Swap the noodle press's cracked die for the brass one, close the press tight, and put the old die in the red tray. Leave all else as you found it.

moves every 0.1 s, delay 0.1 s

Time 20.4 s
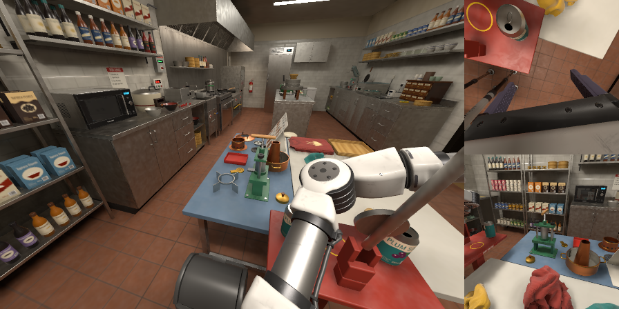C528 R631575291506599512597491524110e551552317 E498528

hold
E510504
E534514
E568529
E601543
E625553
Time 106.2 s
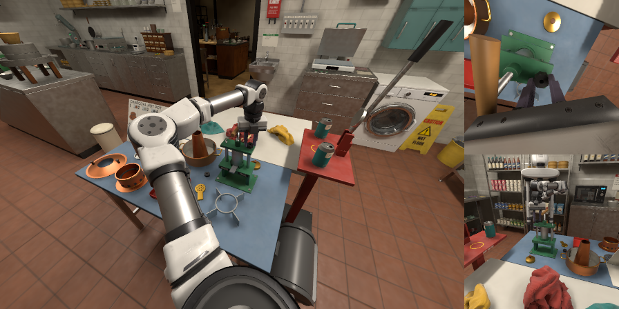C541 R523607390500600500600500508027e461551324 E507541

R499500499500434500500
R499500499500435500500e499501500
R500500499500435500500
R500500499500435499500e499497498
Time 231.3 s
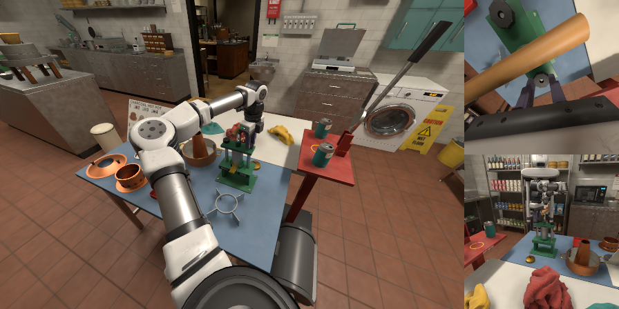C541 R523607390500600500572500569029e460553325 E507541

R500500500500565500500
R500500500500565500500
R500500500500565501500
R500500500500565501500
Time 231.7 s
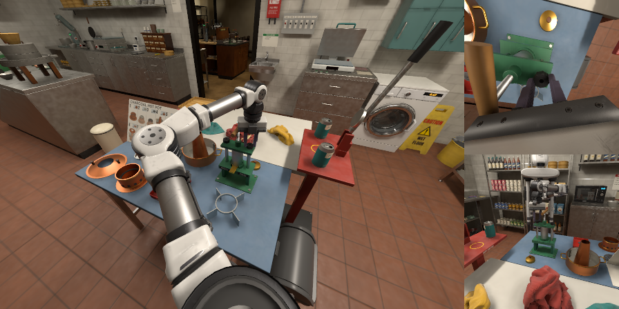C541 R523607390500600500599500487029e459558326 E507541

R500500500500565500500
R500500500501565500500
R500500500501565500500
R501500500501565501500
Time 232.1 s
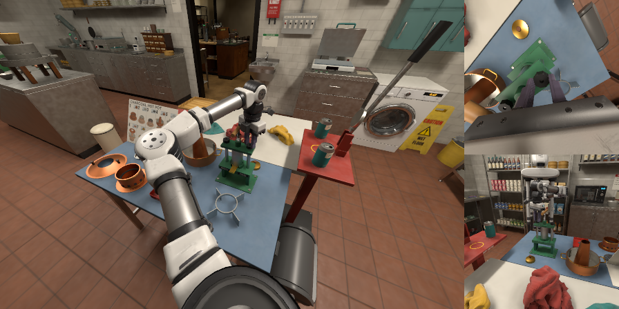C541 R523607390501600500551499414029e459562327 E507541

R501500500501565501500
R501500500501565500500
R501500500501565500500
R501500500501565500500
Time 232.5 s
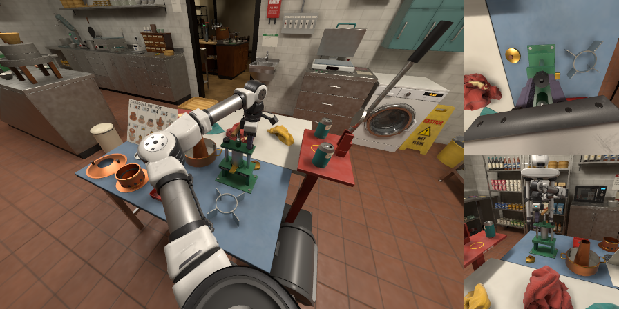C541 R523607390500600499476499403029e460564328 E507541

R501500500500566500500
R501500500500566500500e499496498
R500500499500565499500
R500500499500565500500
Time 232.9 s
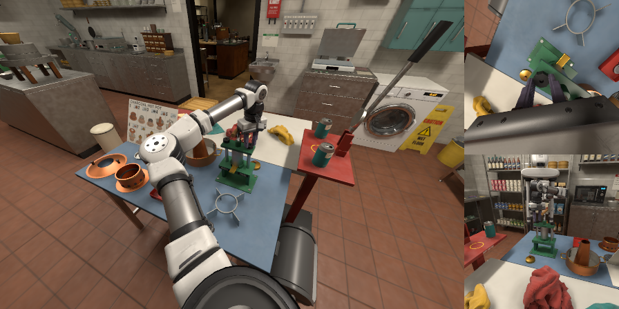C541 R523607390499600500405499470029e460565328 E507541

R500500499500565500500
R500501499500561500510
R500500499500540500508
R500500499500517500500
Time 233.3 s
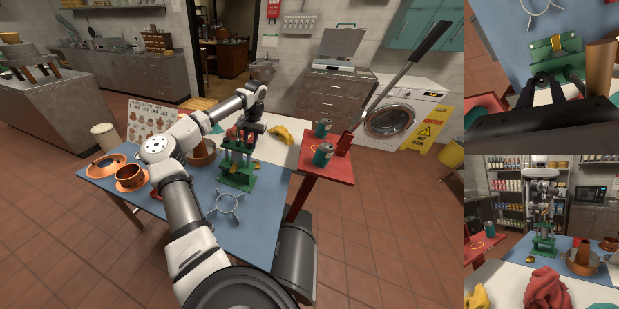C541 R523607390500600500414500552029e460566328 E507541

hold
hold
hold
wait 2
R500500500500475500500
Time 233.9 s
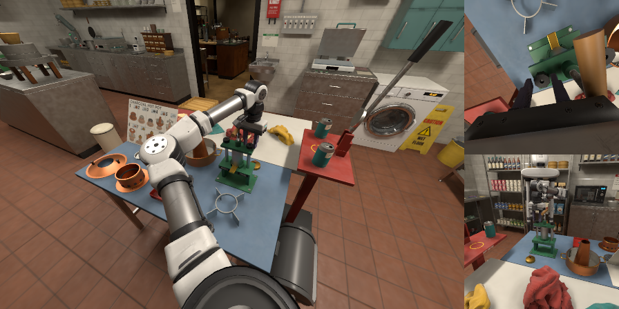C541 R523607390500600500418500557037e460566328 E507541

R500500500500450500500
R500500500500436499500
R500500500500435499500
R500500501500435499500
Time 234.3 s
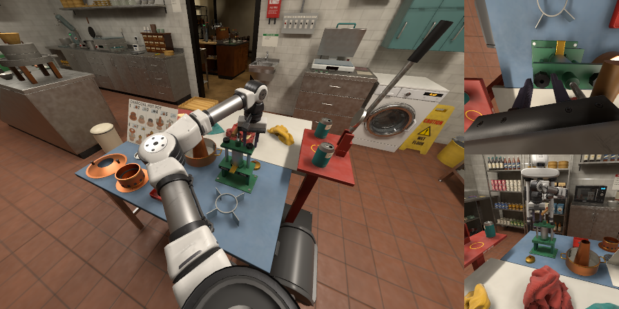C541 R523607390500600500402499518037e459565328 E507541

R500500501499435500500
R500500500499435500500
R500500500500435500500
R500500500500435500500
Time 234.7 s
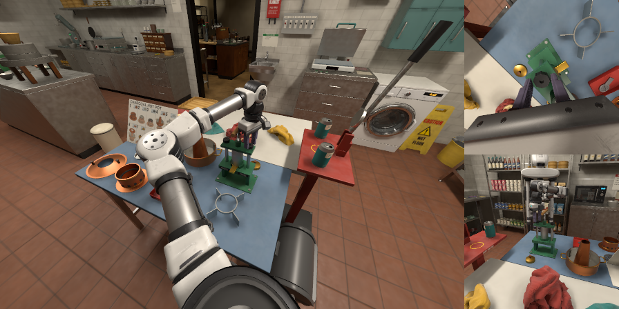C541 R523607390500600499433499426037e460562327 E507541

R500500499500435499500
R500500500500435499500
R500499500500435500500
R500500500500436500500
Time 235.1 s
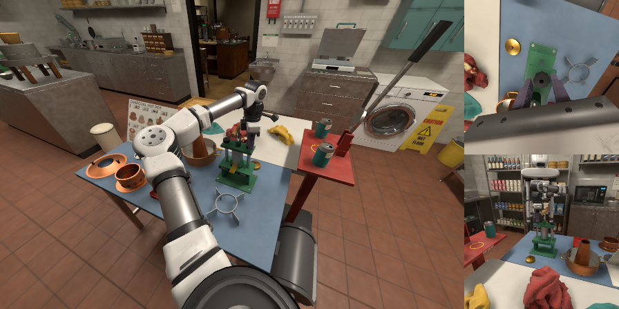C541 R523607390500600500516500401037e459558326 E507541

R501500500500436500500
R500500500500435500500
R500499500500435500500
R500500500500435499500
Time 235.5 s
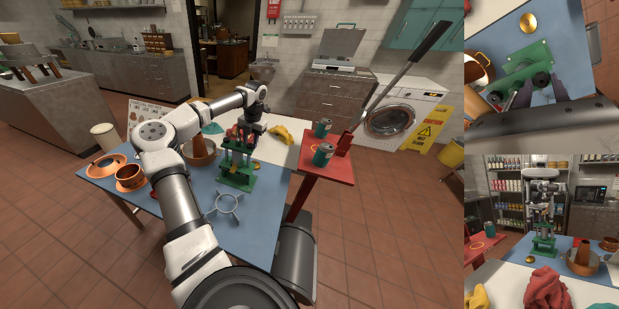C541 R523607390500600500587500451037e460554325 E507541

R500500500500435499500
R500500500500435500500e501497499
R500500500500435500500e500501501
R500500500500435500500
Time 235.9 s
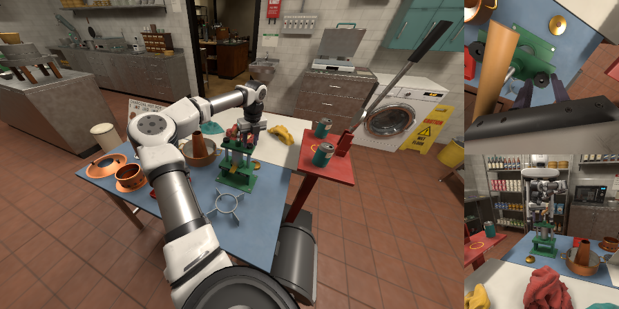C541 R523607390500600500593500538037e461550324 E507541

R500500500500439500480e499503501
R500500500500460500500
hold
R499500500500497500500
